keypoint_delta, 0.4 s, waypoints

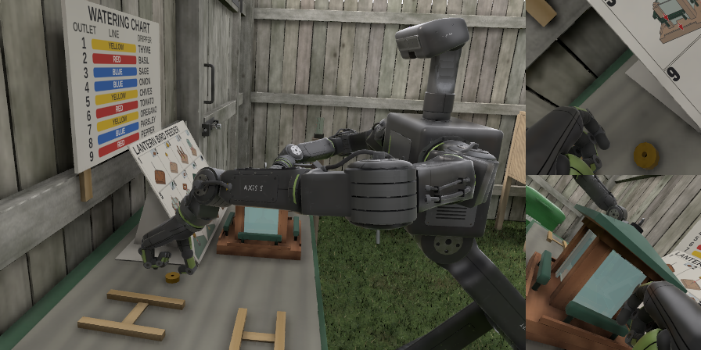R 31 387 1107, -24 83 -50, -36 -55 -75, 24, tips 16 19 107, 16 74 108, 6 43 74, -10 41 66, -21 39 60. L -170 406 729, 1 100 2, 97 0 -25, 26, tips 16 -18 107, 16 -75 107, 6 -44 75, -10 -40 66, -21 -39 60. Base. Camera 1271, 1 26 97, 100 -4 0

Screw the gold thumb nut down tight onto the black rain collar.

R500500500501503504498498497t500500500i500500500m500500500l500500500 L501500530503500503491499488t500500500i500500500m500500500r500500500l500500500 B500500500
